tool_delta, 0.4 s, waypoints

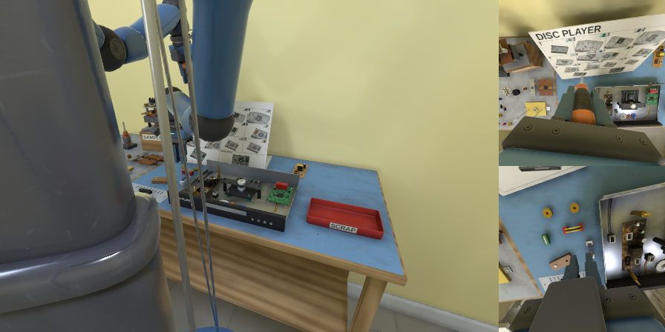R -255 345 783, 0 100 0, 94 0 -35, 16. L -224 77 924, 8 97 23, 84 5 -54, 30. Base. Camera 436, 0 43 90, 100 -1 0

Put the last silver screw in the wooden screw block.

R532603494500500500500 L500500500500500500471 B500500500
